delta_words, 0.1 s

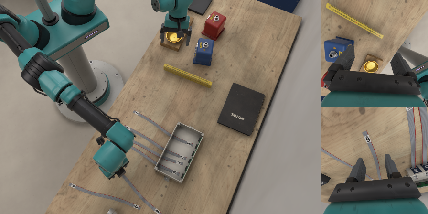R -170 1088 203, -1 100 1, 74 0 68, 50. L 60 972 715, -5 95 -32, -99 -1 12, 94. Camera 1144, 0 92 39, 100 0 0

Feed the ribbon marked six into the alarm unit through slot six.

R left 1 down 9 near 1 close 32 L right 0 tipaway 0
